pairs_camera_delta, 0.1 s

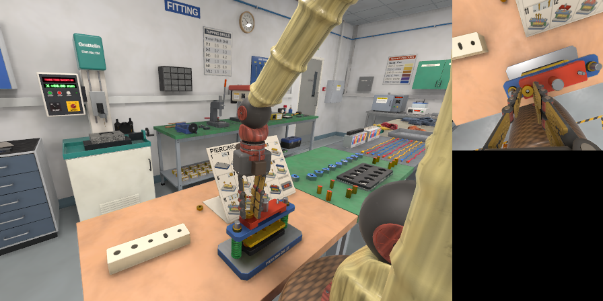R 66 171 582, -1 96 29, 93 -10 36, 26. Base. Camera 496, 1 -96 -29

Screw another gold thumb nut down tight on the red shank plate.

position x=+0 y=+0 z=+1 rotation rx=-0.1 ry=+6.7 rz=+2.0 grip=-26 | base forward=+0 left=+0 turn_left=+0.0
